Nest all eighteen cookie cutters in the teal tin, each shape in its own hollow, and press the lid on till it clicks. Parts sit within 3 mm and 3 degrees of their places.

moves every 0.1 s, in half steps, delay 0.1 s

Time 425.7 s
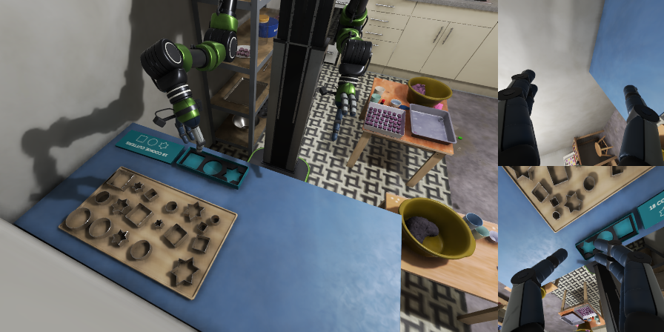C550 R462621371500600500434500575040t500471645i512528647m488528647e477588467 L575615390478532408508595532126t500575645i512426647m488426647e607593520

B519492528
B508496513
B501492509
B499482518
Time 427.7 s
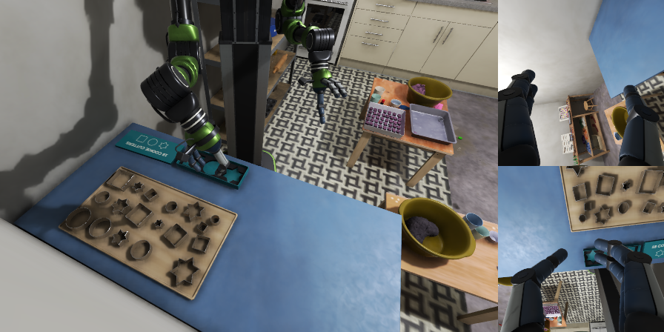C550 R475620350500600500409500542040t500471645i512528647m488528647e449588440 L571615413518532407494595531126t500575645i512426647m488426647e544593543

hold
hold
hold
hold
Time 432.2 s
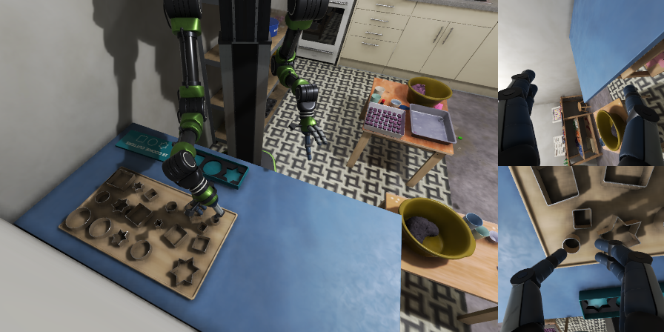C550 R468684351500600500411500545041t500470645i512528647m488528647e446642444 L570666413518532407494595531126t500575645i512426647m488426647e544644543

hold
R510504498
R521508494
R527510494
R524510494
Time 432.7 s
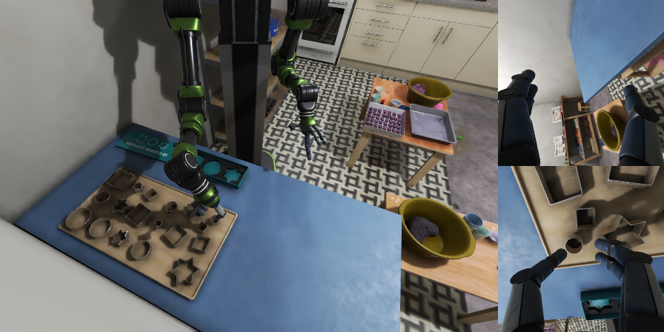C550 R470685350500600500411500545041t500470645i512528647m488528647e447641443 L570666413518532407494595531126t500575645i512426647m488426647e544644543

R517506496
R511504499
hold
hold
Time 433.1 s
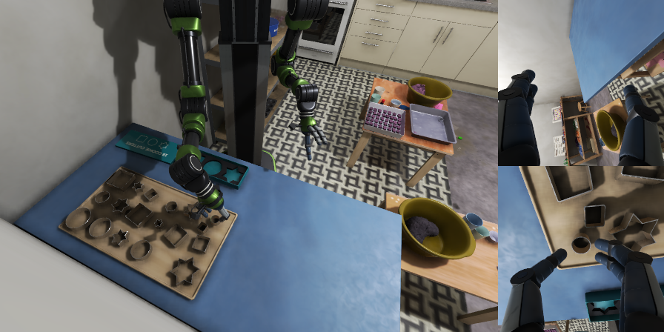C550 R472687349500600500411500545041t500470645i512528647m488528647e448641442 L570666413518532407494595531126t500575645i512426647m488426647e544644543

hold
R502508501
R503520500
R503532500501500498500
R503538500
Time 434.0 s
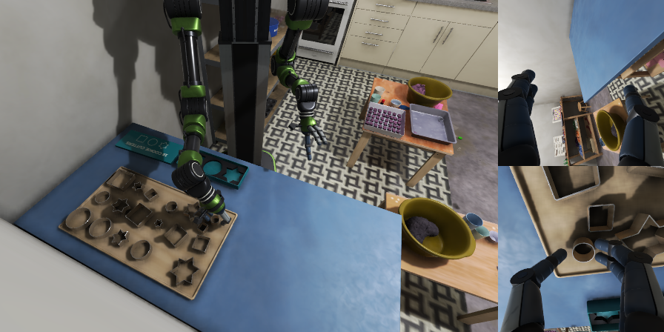C550 R473693349500600501411500545041t500470645i512528647m488528647e448641442 L570666413518532407494595531126t500575645i512426647m488426647e544644543

hold
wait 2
Rt500504500i500495500m500495500
Rt500505500
Rt500505500i500495500m500495500
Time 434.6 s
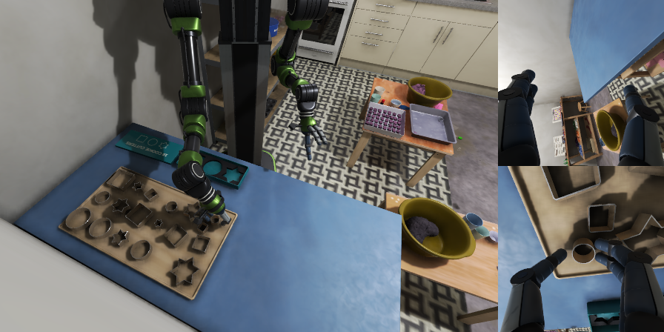C550 R473694349500600500411500545040t500471645i512528647m488528647e448641442 L570666413518532407494595531126t500575645i512426647m488426647e544644543

Rt500505500i500495500m500495500
Rt500505500i500495500m500495500
Rt500505500i500495500m500495500
Rt500501499i500498499m500498499
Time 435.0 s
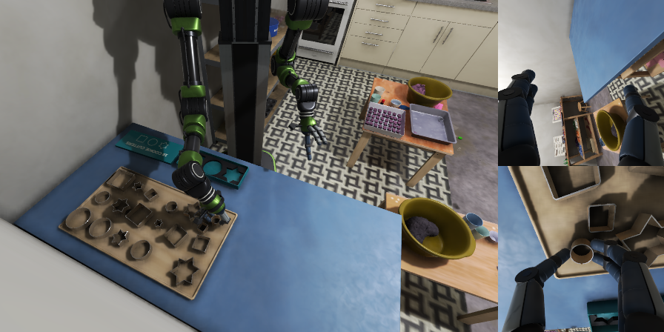C550 R473694349500600500411500545028t500476646i512521647m488521647e448641442 L570666413518532407494595531126t500575645i512426647m488426647e544644543

Rt500504498i500496498m500496498
Rt500507498i500495498m500495498
Rt500507498
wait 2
R499484502
R500466503
R498438514
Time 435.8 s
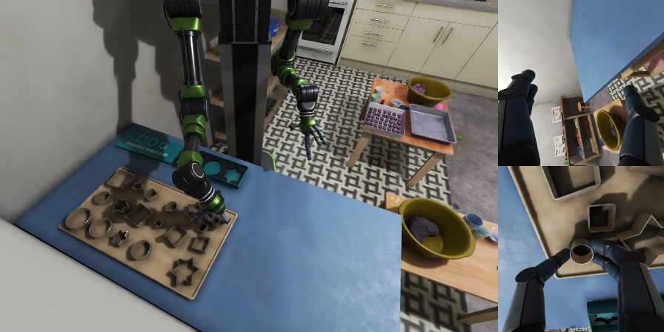C550 R473694349500600500411500545027t500477645i512521646m488521646e448641442 L570666413518532407494595531126t500575645i512426647m488426647e544644543

R497418534
R490424569500502500500
R485444602
R483470626
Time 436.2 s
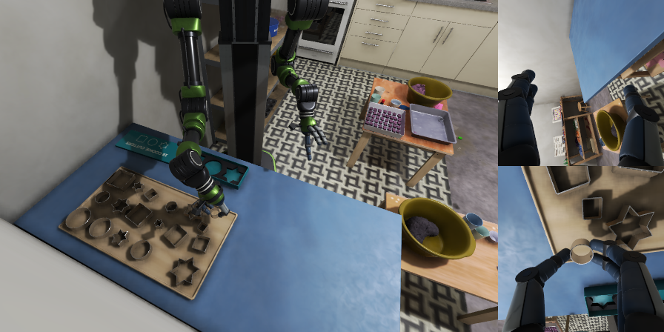C550 R473683353501600500411501545026t500477645i512521646m488521646e448643446 L570666413518532407494595531126t500575645i512426647m488426647e544644543

R482486639500502500500
R482496641
R482500641502502501500
R482500641
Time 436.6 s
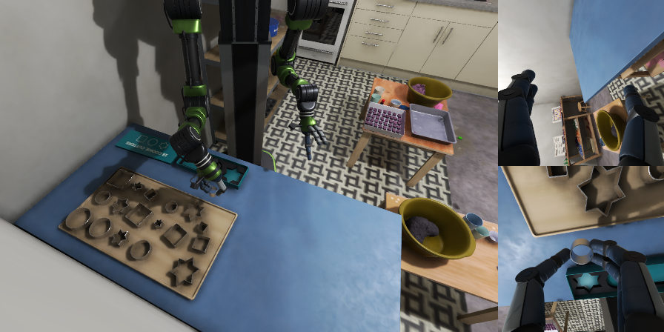C550 R469679374501600499411501546026t500477645i512521646m488521646e446651464 L570666413518532407494595531126t500575645i512426647m488426647e544644543

R482502641
R482506641
R482512639503502500500
R485524617
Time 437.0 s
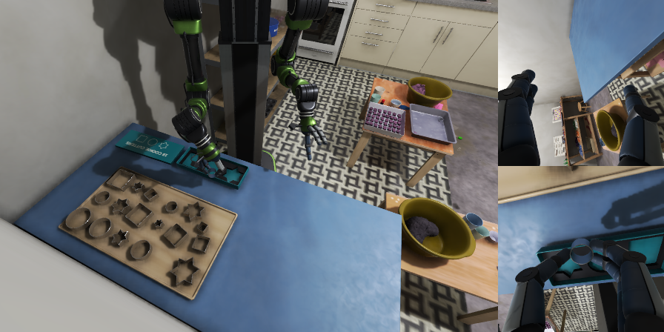C550 R466679396500600499412501547026t500477645i512521646m488521646e444656485 L570666413518532407494595531126t500575645i512426647m488426647e544644543

R487536590
R492536554
R498530527500500500500
R499516510
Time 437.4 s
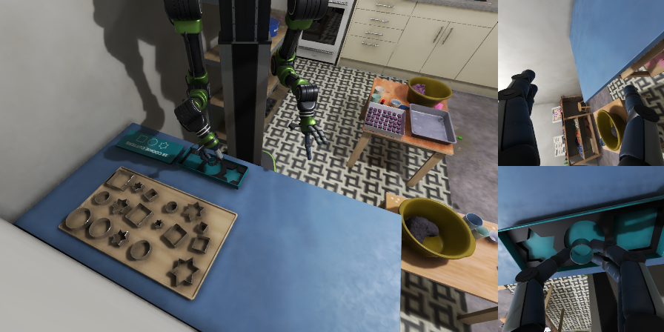C550 R463684413500600500412500548026t500477645i512521646m488521646e442656502 L570666413518532407494595531126t500575645i512426647m488426647e544644543

hold
hold
hold
hold
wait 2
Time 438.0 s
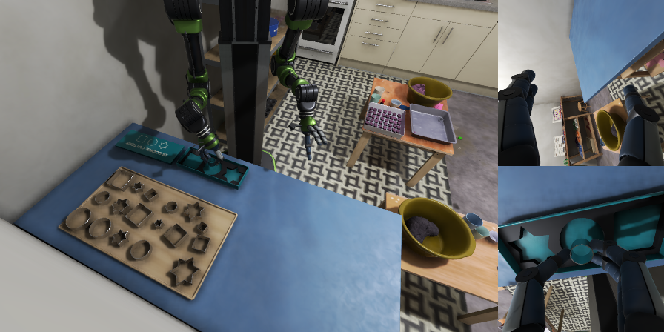C550 R463686414500600500412500548026t500477645i512521646m488521646e442656504 L570666413518532407494595531126t500575645i512426647m488426647e544644543

hold
hold
R501500498
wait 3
R499508502
R496518502
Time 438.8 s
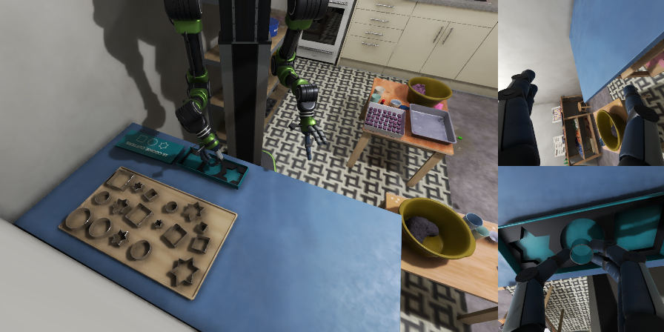C550 R463686414500600500412500548026t500477645i512521646m488521646e442656504 L570666413518532407494595531126t500575645i512426647m488426647e544644543

R496528502
R497532503
R499534502
R499532502
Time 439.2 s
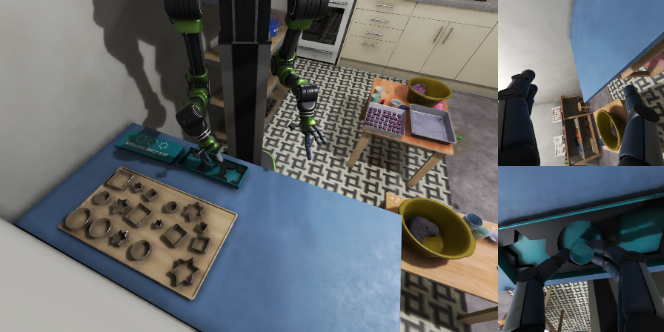C550 R463691414500600500412500548026t500477645i512521646m488521646e442655506 L570666413518532407494595531126t500575645i512426647m488426647e544644543

R500524500
R500516500
hold
hold
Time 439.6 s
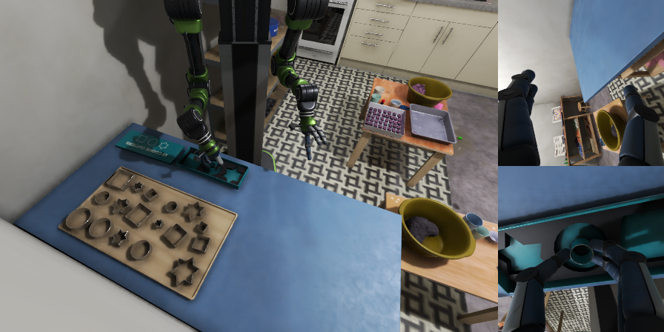C550 R463694414500600500412500548026t500477645i512521646m488521646e442655506 L570666413518532407494595531126t500575645i512426647m488426647e544644543

hold
Rt500504499i500497499m500497499
Rt500501500i500499500m500499500
Rt500499500i500501500m500501500
Rt500498500i500502500m500502500
Rt500497500i500503500m500503500
Rt500496500i500504500m500504500
Rt500497500i500504500m500504500
hold
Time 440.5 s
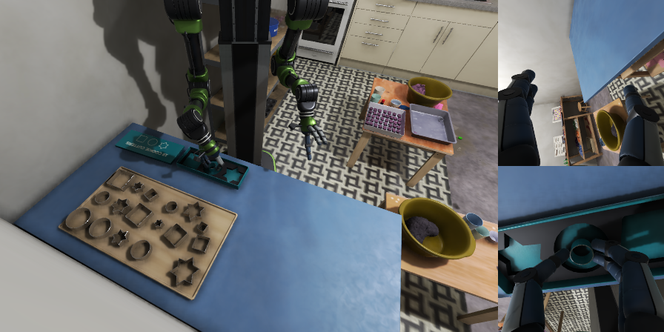C550 R463695414500600500412500548033t500474645i512524647m488524647e442655506 L570666413518532407494595531126t500575645i512426647m488426647e544644543

Rt500499500
hold
R500496503
R500484503
R498466499
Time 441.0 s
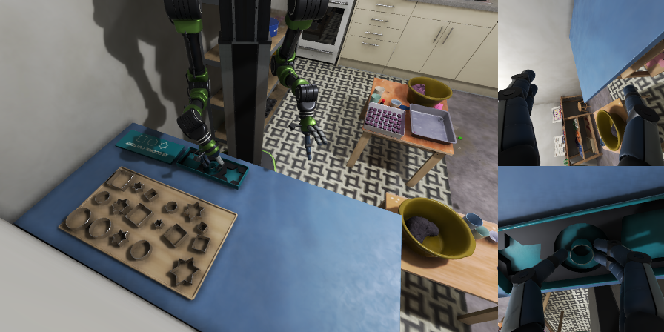C550 R463694414500600500412500548038t500472645i512527647m488527647e442655506 L570666413518532407494595531126t500575645i512426647m488426647e544644543

R491438486500502500500
R481420470500506500500
R462424440500510500500
R445444414500512500500
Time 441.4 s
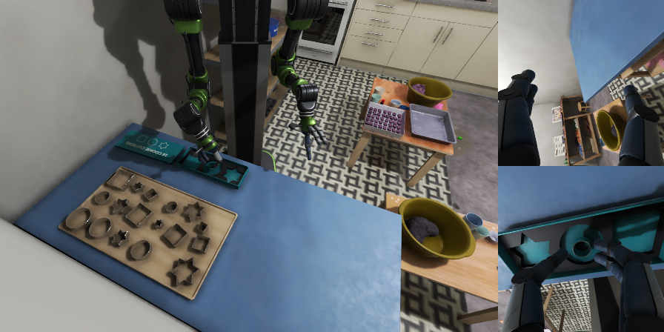C550 R461685411500600500413501549038t500472645i512527647m488527647e442656503 L570666413518532407494595531126t500575645i512426647m488426647e544644543

R432470392502512501500
R426486384502512501500
R426494382500512500500
R424496383499512502500
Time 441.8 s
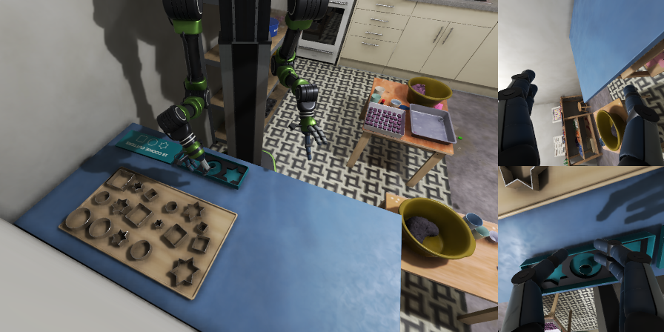C550 R451680394500600501417500555038t500472645i512527647m488527647e442656485 L570666413518532407494595531126t500575645i512426647m488426647e544644543

R424498383499514502500
R424498383499514502500
R424498383499514502500
R424498383497514500500
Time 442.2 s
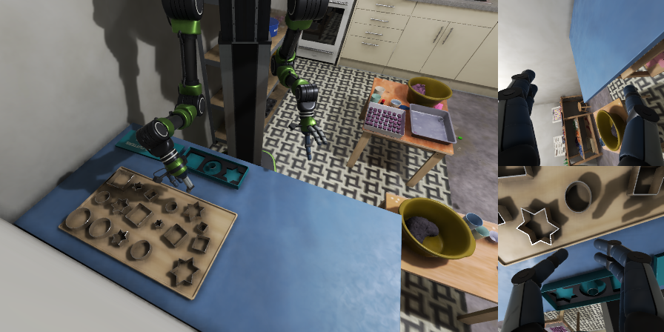C550 R439680374500600501421500561038t500472645i512527647m488527647e439652467 L570666413518532407494595531126t500575645i512426647m488426647e544644543

R424500383497514500500
R427506386497512500500
R437520402499510502500
R452532424
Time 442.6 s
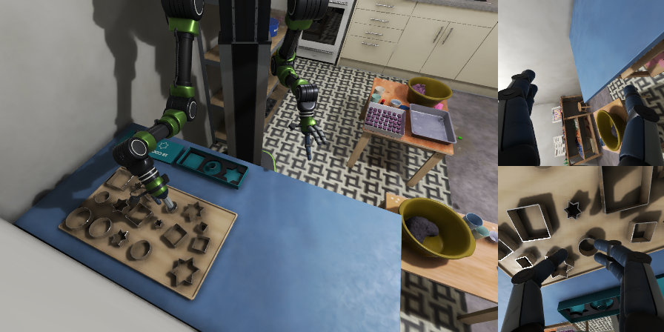C550 R427681354501600501426500567038t500472645i512527647m488527647e433645449 L570666413518532407494595531126t500575645i512426647m488426647e544644543

R470534455
R486526480
R497514495
hold
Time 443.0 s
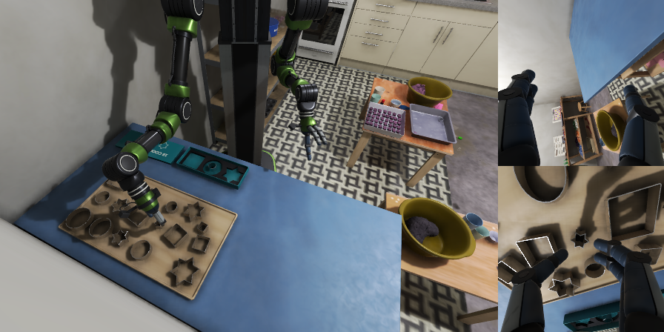C550 R422686346500600501427500568038t500472645i512527647m488527647e430639441 L570666413518532407494595531126t500575645i512426647m488426647e544644543

R502502501
hold
hold
hold
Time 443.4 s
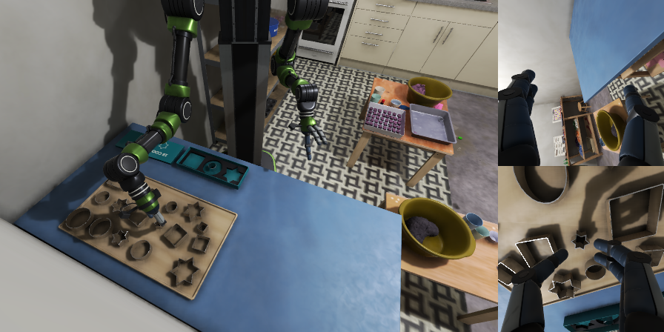C550 R422686346500600500427500568038t500472645i512527647m488527647e430639441 L570666413518532407494595531126t500575645i512426647m488426647e544644543

R502508501t500501500i500499500m500499500
R503518500t500504499i500496499m500496499
R503530500t500501500i500499500m500499500
R503536500497500500500t500504499i500497499m500497499
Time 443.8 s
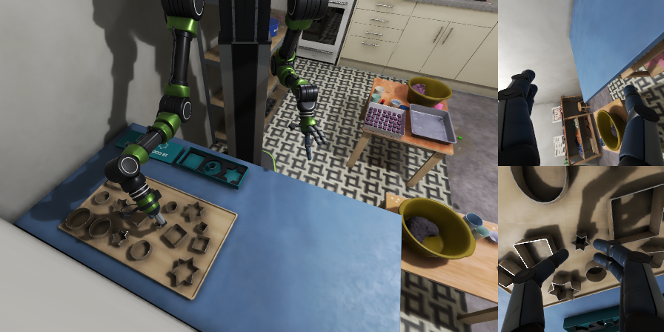C550 R422688346500600500427500568034t500474645i512525646m488525646e430639441 L570666413518532407494595531126t500575645i512426647m488426647e544644543

R502530501t500501501i500499501m500499501
R500520503t500502500i500498500m500498500
Rt500505499i500496499m500496499
R500504503t500500501i500499500m500499500
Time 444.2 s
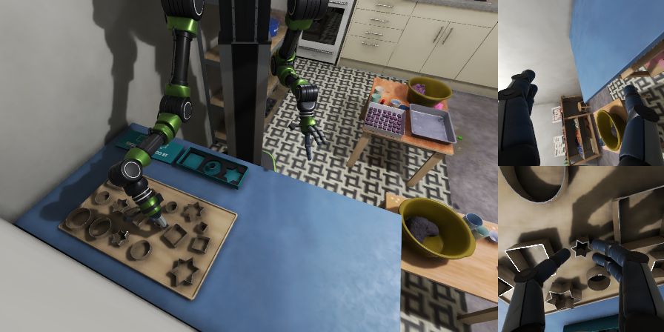C550 R423693345500600499427500568031t500476645i512524646m488524646e430639442 L570666413518532407494595531126t500575645i512426647m488426647e544644543

Ri500501500m500501500
Rt500497501i500502501m500502501
Rt500499500
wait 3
R500496503
hold
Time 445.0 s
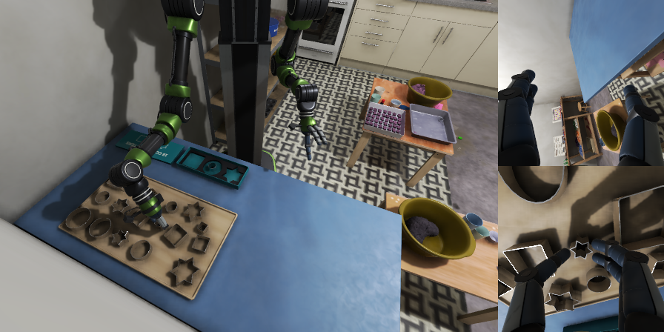C550 R423694346500600499427501568032t500475646i512524647m488524647e430640442 L570666413518532407494595531126t500575645i512426647m488426647e544644543

hold
hold
Rt500505500i500495500m500495500
hold
Rt500505500i500495500m500495500
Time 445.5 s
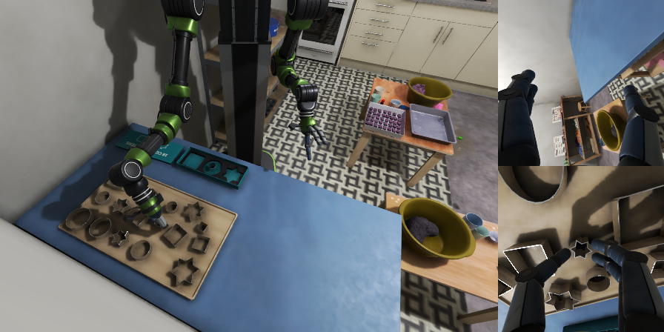C550 R422693346500600499427501568027t500477646i512522647m488522647e430640442 L570666413518532407494595531126t500575645i512426647m488426647e544644543

Rt500505500i500495500m500495500
Rt500502499i500498499m500498499
Rt500505498i500496499m500496499
Rt500507497i500495498m500496498
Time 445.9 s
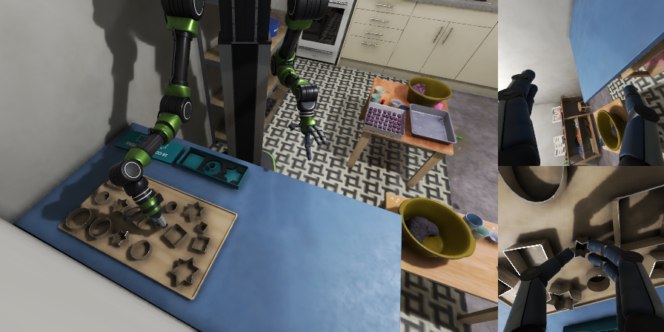C550 R422693346500600499427501568019t500482645i512518647m488517646e430640442 L570666413518532407494595531126t500575645i512426647m488426647e544644543

Rt500506498
Ri500494498
Ri500493498
hold
Rt500503499
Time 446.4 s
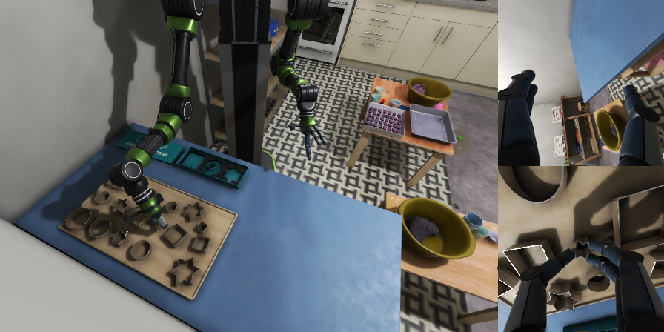C550 R422693346500600499427501568015t500484644i512518647m488514645e430640442 L570666413518532407494595531126t500575645i512426647m488426647e544644543

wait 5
R502484501
R503466503
R511438509
R523418523500498500500
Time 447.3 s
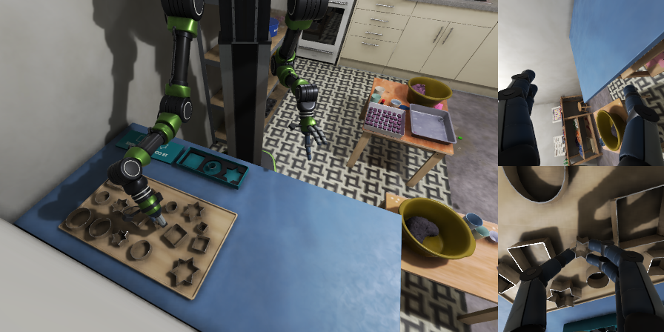C550 R423690346500600499427501568016t500484644i512518647m488514645e430640442 L570666413518532407494595531126t500575645i512426647m488426647e544644543

R548424545
R574442567
R593468585503498500500
R601484591
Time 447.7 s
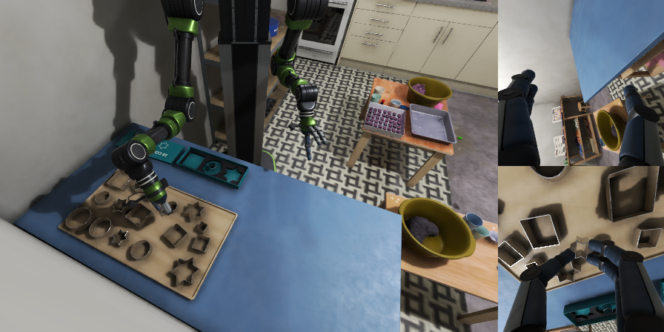C550 R431679353500600499426501568016t500484644i512518647m488514645e433643446 L570666413518532407494595531126t500575645i512426647m488426647e544644543

R604494594
R604498594501498498500
R605500592
R604500594
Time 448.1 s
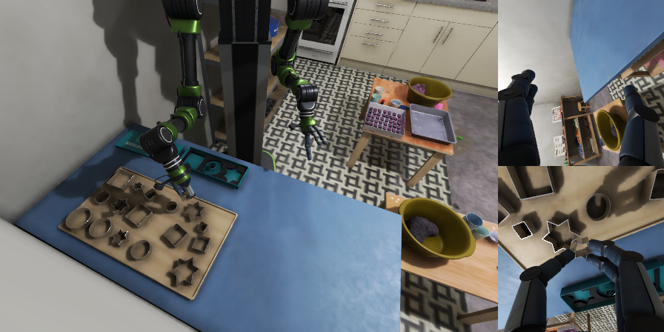C550 R447678368500600499426500567016t500484644i512518647m488514645e440650460 L570666413518532407494595531126t500575645i512426647m488426647e544644543

R604500594500498500500
R604498594
R604498594
R604500594501498498500
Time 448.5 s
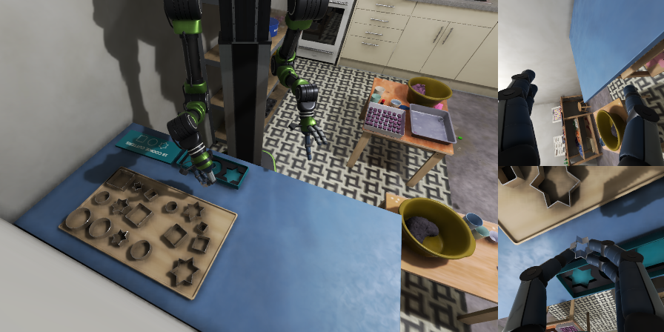C550 R466678386500600499425500566016t500484644i512518647m488514645e445655477 L570666413518532407494595531126t500575645i512426647m488426647e544644543

R602504592
R599510590501498498500
R584524577
R565534560501498498500
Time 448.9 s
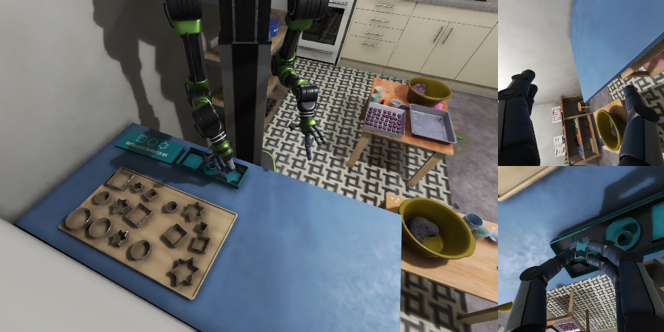C550 R480679399500600499425500566016t500484644i512518647m488514645e445656486 L570666413518532407494595531126t500575645i512426647m488426647e544644543

R539534537
R520526520
R506516508
hold
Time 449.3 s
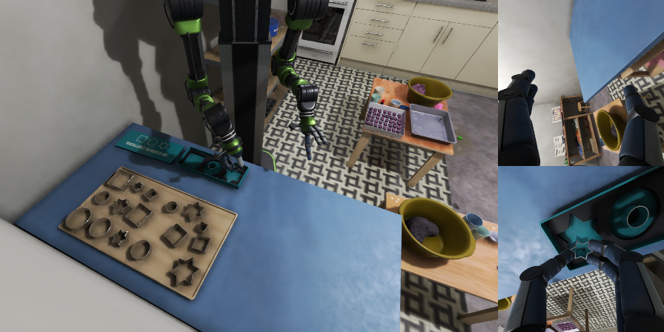C550 R487684405500600500424500565015t500484644i512518647m488514645e443656492 L570666413518532407494595531126t500575645i512426647m488426647e544644543

hold
hold
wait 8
R499508502497500503500
R499518502496498507500
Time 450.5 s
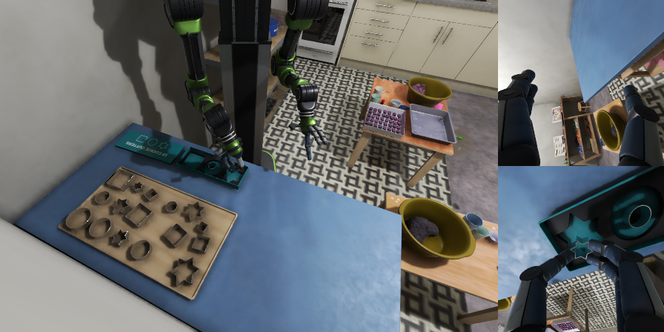C550 R487685405500600500424500565015t500484644i512518647m488514645e443656493 L570666413518532407494595531126t500575645i512426647m488426647e544644543

R500528503
R500530503498500506500
R499532502
R499530502499500502500
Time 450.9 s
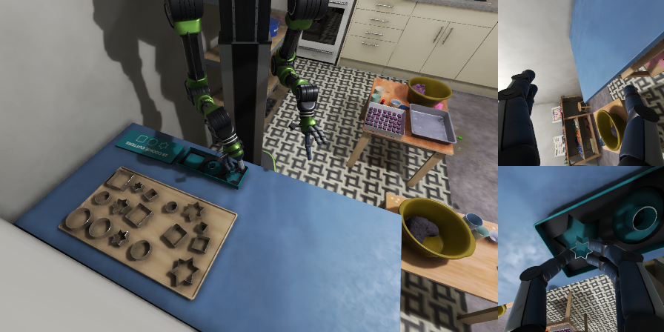C550 R487689405497600499424498565015t500484644i512518647m488514645e443656494 L570666413518532407494595531126t500575645i512426647m488426647e544644543

R500522500t500503500i500492497m500499500
R500514500
hold
hold
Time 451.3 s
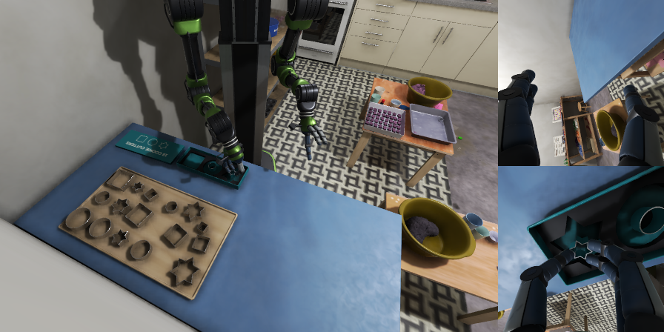C550 R487693405496600498424498565016t500483645i512517646m488514645e442656495 L570666413518532407494595531126t500575645i512426647m488426647e544644543

hold
hold
hold
R497498503
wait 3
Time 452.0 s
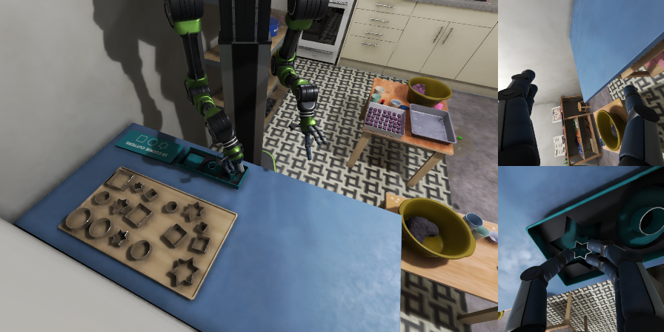C550 R486693405496600498424499565016t500483645i512517646m488514645e442656495 L570666413518532407494595531126t500575645i512426647m488426647e544644543

hold
Rt500503499i500497499
Rt500501500i500499500
Rt500498500i500502500m500502500
Rt500497500i500503500m500503500
Rt500496500i500504500m500505500
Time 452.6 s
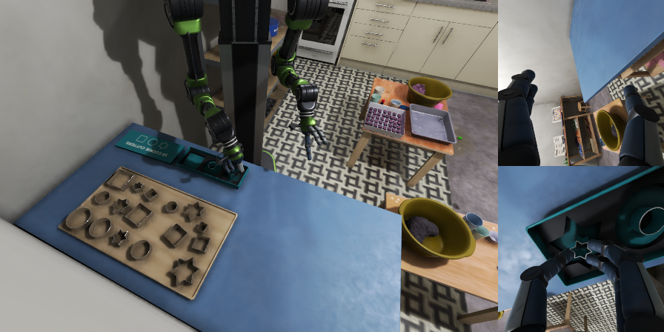C550 R486693405496600498424499565017t500482646i512519646m488514645e442656495 L570666413518532407494595531126t500575645i512426647m488426647e544644543

Rt500491500i500508500m500509501
Rt500491500m500510501
Rm500508501
Rm500505501
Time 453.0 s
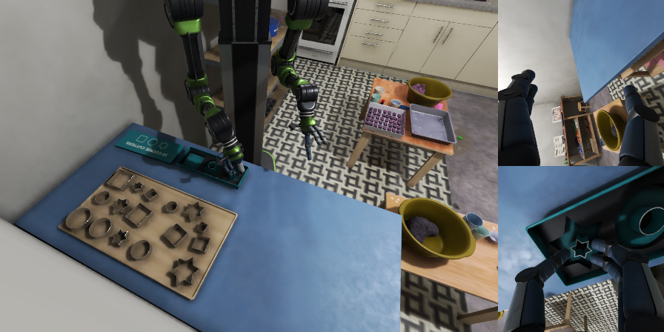C550 R486693405496600498424499565032t500474646i512525646m488522646e442656495 L570666413518532407494595531126t500575645i512426647m488426647e544644543

Rt500499500m500503501
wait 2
R500494500
R502484501
R500470500
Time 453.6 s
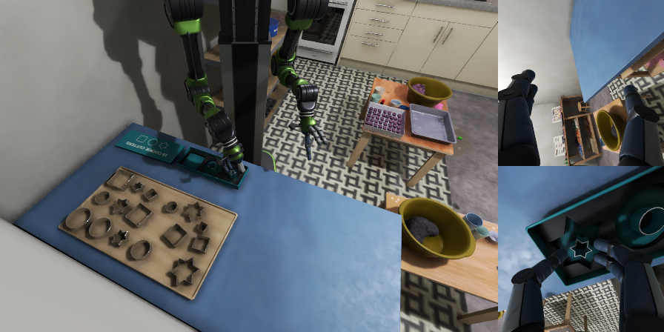C550 R486693405496600498424498565039t500471646i512527646m488527647e442656495 L570666413518532407494595531126t500575645i512426647m488426647e544644543

R499460502
R499460502
R499470502
hold
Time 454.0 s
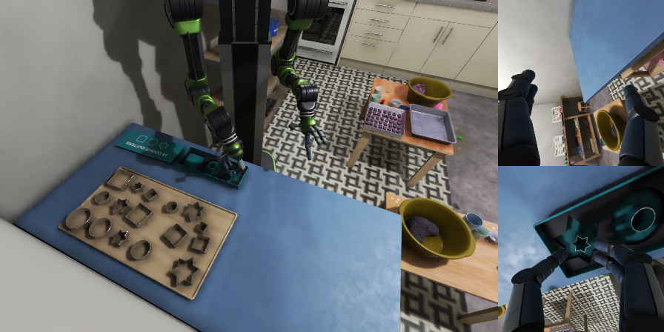C550 R486688405496600498424499565039t500471646i512527646m488527647e443656494 L570666413518532407494595531126t500575645i512426647m488426647e544644543

hold
hold
R502498501
hold
hold
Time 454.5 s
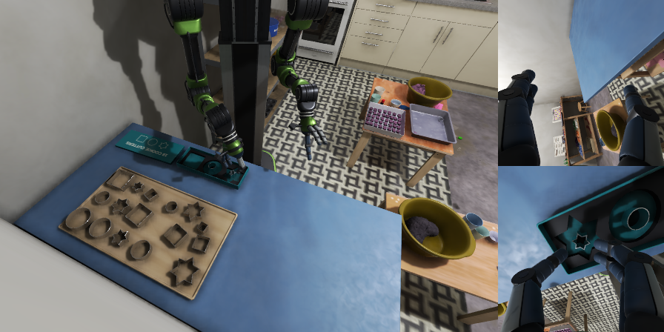C550 R486686405496600498424499565039t500471646i512527646m488527647e443656493 L570666413518532407494595531126t500575645i512426647m488426647e544644543

R494486500500502500500
R483474498500504500500
R451464492500510500500
R418466487500518500500
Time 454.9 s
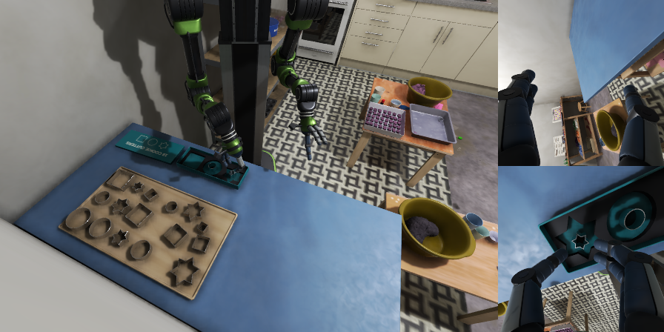C550 R485683405496600498425498566039t500471646i512527646m488527647e443656493 L570666413518532407494595531126t500575645i512426647m488426647e544644543

R388474482501526498500
R372486479501530498500
R365494478501530498500
R362498475500530500500
